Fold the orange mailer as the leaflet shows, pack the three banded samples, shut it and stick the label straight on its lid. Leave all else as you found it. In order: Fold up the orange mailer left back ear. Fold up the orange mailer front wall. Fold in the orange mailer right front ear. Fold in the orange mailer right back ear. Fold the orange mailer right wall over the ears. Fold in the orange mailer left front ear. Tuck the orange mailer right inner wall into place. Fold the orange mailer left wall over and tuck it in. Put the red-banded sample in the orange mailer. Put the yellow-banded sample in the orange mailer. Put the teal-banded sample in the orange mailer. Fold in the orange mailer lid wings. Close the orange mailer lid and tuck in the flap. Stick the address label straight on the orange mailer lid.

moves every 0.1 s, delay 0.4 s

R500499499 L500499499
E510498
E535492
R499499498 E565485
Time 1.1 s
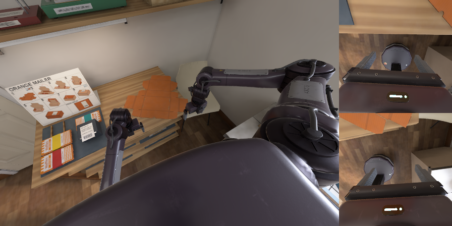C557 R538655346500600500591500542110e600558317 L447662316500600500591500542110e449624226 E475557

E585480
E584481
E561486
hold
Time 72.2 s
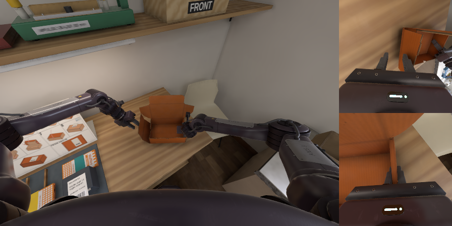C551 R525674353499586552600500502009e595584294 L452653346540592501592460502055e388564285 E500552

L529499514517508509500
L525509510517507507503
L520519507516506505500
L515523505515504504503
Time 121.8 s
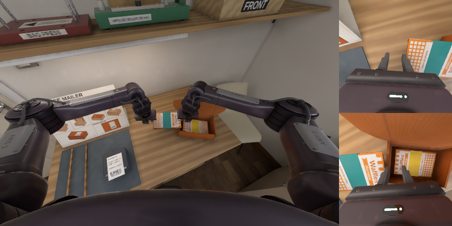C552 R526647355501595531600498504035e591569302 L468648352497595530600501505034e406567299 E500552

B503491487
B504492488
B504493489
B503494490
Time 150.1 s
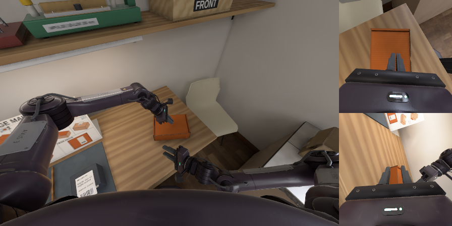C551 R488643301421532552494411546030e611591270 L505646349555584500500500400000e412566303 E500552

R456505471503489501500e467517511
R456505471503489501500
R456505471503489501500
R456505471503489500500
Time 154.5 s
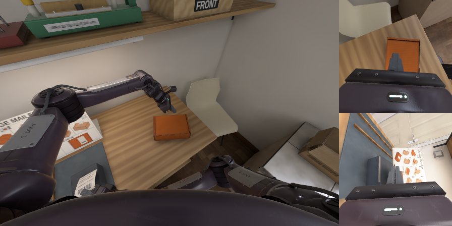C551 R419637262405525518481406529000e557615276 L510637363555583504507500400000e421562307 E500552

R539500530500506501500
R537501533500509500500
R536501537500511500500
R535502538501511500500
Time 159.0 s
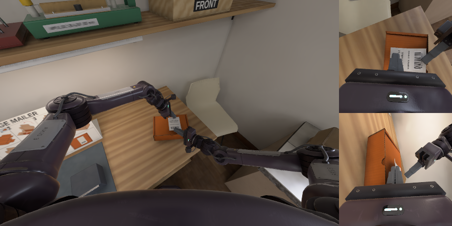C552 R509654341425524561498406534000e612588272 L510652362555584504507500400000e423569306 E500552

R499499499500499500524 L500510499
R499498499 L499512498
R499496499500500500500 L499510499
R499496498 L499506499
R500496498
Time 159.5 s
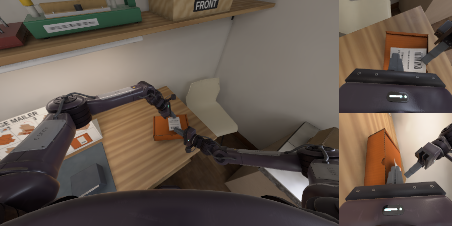C552 R509654341425524561497406534000e612588272 L510653362555584504507500400000e424571306 E500552

hold
R502498497
R512494483
R523487468
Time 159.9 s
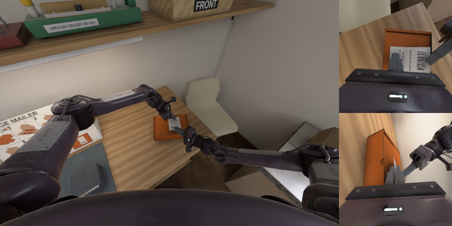C551 R509652341424524561497406534020e613587272 L510656363555583504507500400000e425572307 E500552

R527480464
R524476469 L499501498
R513484482 L500495495
R503494494 L500488490
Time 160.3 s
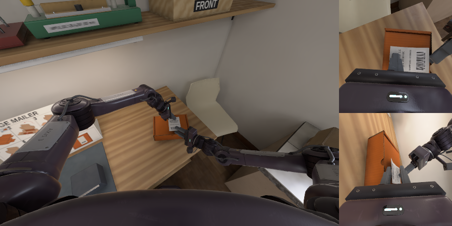C551 R513650336424524561497406534024e619583266 L510656363555583504507500400000e425572306 E500552

L500490481e486495497
L500499473
L500508480
L500512492
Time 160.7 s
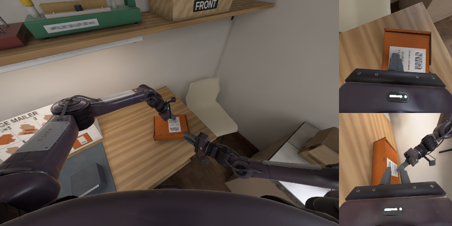C551 R521643325424524561497406534024e624575259 L510655361555584504507500400000e423571306 E500552

L500509497
hold
hold
L499502498
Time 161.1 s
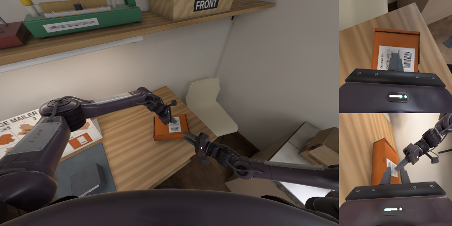C551 R521642325424524561497406534024e625575259 L511656354555584504507500400000e419572305 E500552

L500495494
L500489489
L501490481
L500498474
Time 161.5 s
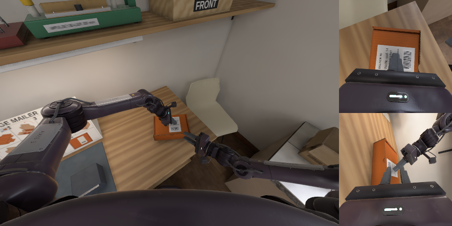C551 R521642326424524561497406534024e625575259 L511656354555583504507500400000e419572304 E500552

L500508480
L500513491
L500509497
L499503499
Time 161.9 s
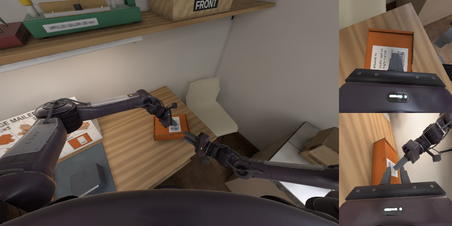C551 R521642325424524561497406534024e624575259 L511654346555584504507500400000e414572302 E500552

hold
hold
hold
R504490494500500500536 L497485499
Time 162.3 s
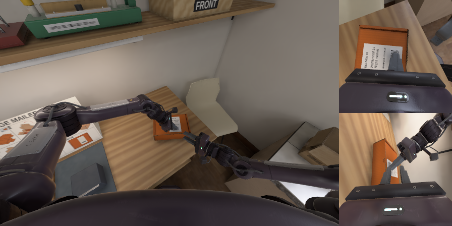C551 R521643326424524561497406534024e625575259 L512657344555583504507500400000e414574302 E500552

R508480488 L493468500500500501540e491482501
R509476485 L481463504500500500540e484478498
R509478485 L468470506500500500540
R504486491 L461476509500500500540
L458479511500500500540
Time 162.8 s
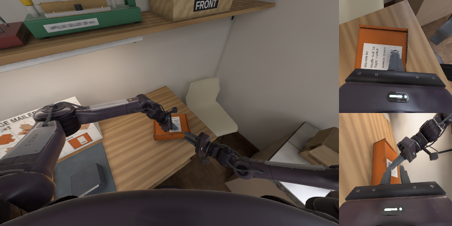C552 R522640324424524561498406534024e627572255 L511652344555584504507500400000e412570301 E500552

L457481512500500500540
L461482510500500500540
L477488505
L493495500
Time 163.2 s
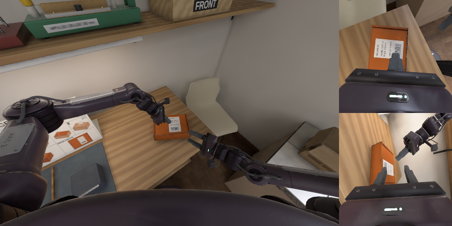C551 R525632320424524561497406534060e629566251 L497640348554584505508500400013e401564298 E500552

hold
hold
hold
L499500499
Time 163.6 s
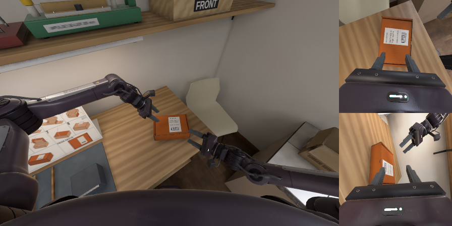C551 R526633320424524561497406534060e630567251 L484634351555584504508500400060e396560294 E500552

hold
L499500499
hold
hold
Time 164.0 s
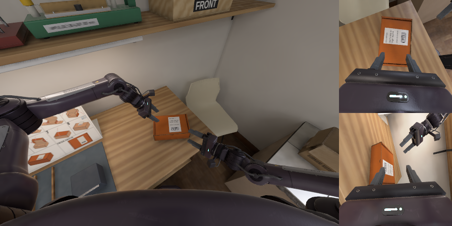C551 R525633320424524561498406534060e629567251 L484634351554584504508500400060e396560294 E500552

hold
hold
hold
hold
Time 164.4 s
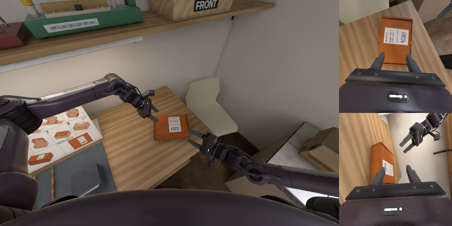C551 R525633320424524561498406534060e629567251 L484634351554584504508500400060e396560294 E500552

hold
hold
hold
hold
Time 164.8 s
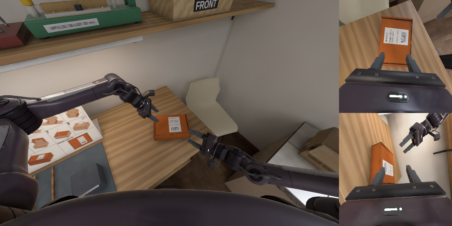C551 R525633320424524561498406534060e629567251 L484634351554584504508500400060e396561294 E500552

done
